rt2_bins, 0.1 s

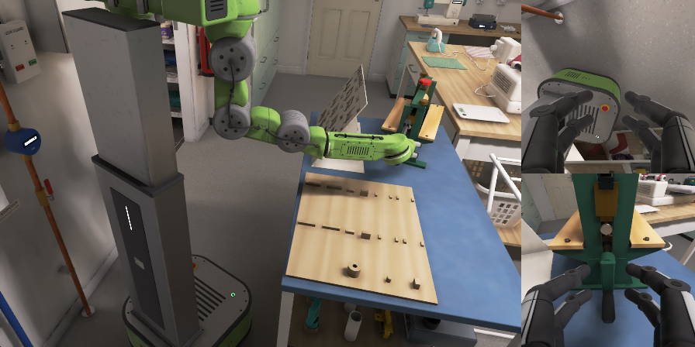R 592 -540 959, 91 12 -40, 13 -99 1, 44, tips 18 -30 147, 18 30 146, -18 30 146, -18 -30 146. L 135 387 553, -6 -20 -98, 98 19 -10, 40, tips 18 28 147, 18 -27 147, -18 -27 147, -18 27 147. Base. Camera -596 -786 1574, 67 48 -56, 60 -80 3

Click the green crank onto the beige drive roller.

0 117 126 137 128 128 127 165 128 128 128 128 128 128 128 128 128 128 128 128 128 128 128 128 128 128 174 128 128 128 128 128 128 128 128 128 128 128 128 128 128 128
